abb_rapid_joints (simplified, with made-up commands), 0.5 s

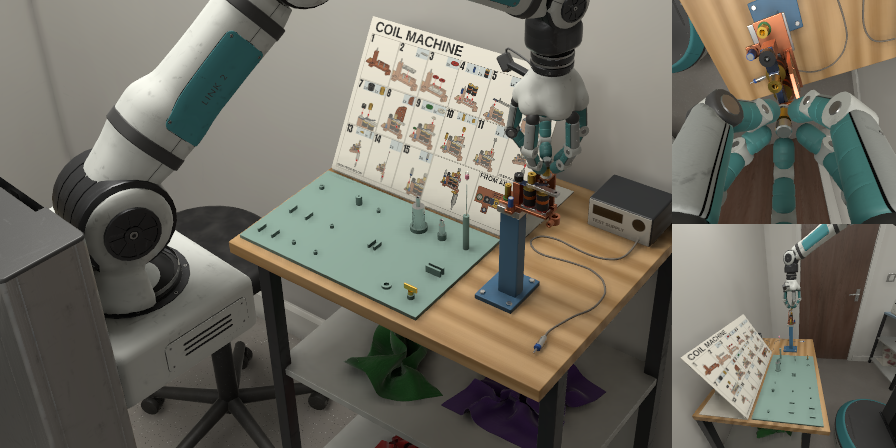R joints 15 41 77 0 61 51, 676 -166 279, 0 -1 -100, 40 -91 1, 21, tips 0 -19 146, 18 -6 147, 11 15 147, -11 15 146, -18 -5 147. Torso joints 789. Base. Camera -444 -944 1162, 54 60 -59, 71 -70 -6
MoveAbsJ [15.0,40.9,77.5,-0.5,61.4,51.4], v10, fine, tool0;
g_MoveTo 21.2;
Set_thumb [0.0,-18.9,146.4];
Set_index [18.1,-5.9,146.8];
Set_middle [10.9,15.0,146.7];
Set_ring [-10.9,14.9,146.3];
Set_little [-18.1,-5.4,146.9];
Set_torso [788.6];
Set_base [0.0,0.0,0.0];

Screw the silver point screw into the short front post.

MoveAbsJ [15.2,40.8,77.7,-0.1,61.0,-9.1], v10, fine, tool0;
g_MoveTo 21.5;
Set_thumb [0.0,-18.6,145.8];
Set_index [18.0,-5.4,146.0];
Set_middle [10.9,14.8,146.7];
Set_ring [-11.0,14.9,145.6];
Set_little [-18.0,-5.3,146.9];
Set_base [-0.2,0.2,0.0];
